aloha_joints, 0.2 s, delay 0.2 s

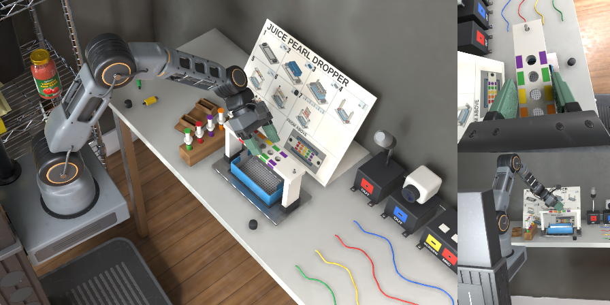R joints 11 28 100 119 -53 110, 539 -222 178, 11 -73 -68, -99 -15 -1, 54. Torso joints 517. Base. Camera -121 -1059 1471, 34 52 -78, 84 -55 0
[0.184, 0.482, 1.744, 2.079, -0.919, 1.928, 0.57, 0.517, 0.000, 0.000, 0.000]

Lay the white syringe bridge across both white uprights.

[0.184, 0.486, 1.744, 2.078, -0.920, 1.927, 0.72, 0.517, 0.000, 0.000, 0.000]
